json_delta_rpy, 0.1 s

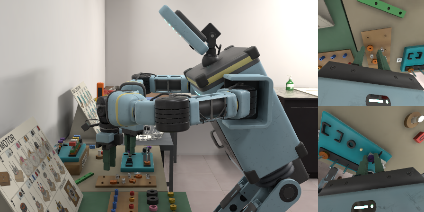R 445 -49 848, 1 1 -100, 70 -71 1, 18. L 515 223 872, 0 1 -100, -38 -92 -1, 35. Base. Camera 446 1525 1297, -8 -98 -16, -100 7 2

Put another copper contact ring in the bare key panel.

{"right": {"position": {"x": 0.3, "y": -0.2, "z": -0.1}, "rotation": {"roll": 0.1, "pitch": 0.0, "yaw": -12.3}, "grip": 0.11}}
